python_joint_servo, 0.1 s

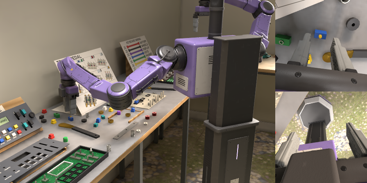R joints 141 43 86 109 87 135 -159, 333 -131 386, 0 0 -100, 0 -100 0, 94. L joints 131 126 64 103 -64 -130 135, 263 636 53, 0 0 -100, -95 -31 0, 40. Torso joints 686. Base. Camera -1207 917 597, 88 -37 -30, -39 -92 0
right.servo_j([2.469, 0.758, 1.503, 1.910, 1.513, 2.351, -2.767])
right.gripper.move(0.094)
left.servo_j([2.288, 2.204, 1.121, 1.796, -1.112, -2.273, 2.352])
left.gripper.move(0.040)
torso.move(0.686)
base.move(0.000, 0.000, 0.000)

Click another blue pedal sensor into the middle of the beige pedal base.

right.servo_j([2.470, 0.758, 1.503, 1.909, 1.513, 2.352, -2.768])
left.servo_j([2.347, 2.236, 1.044, 1.781, -1.199, -2.225, 2.317])
base.move(0.000, 0.000, -0.001)
